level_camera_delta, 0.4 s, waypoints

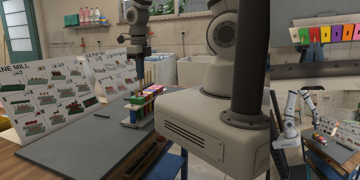R 14 160 794, 1 100 0, 51 0 86, 2. Base. Camera 1171, -1 26 96, 100 5 0

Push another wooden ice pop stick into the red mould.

R500545500501500502498 B500500500
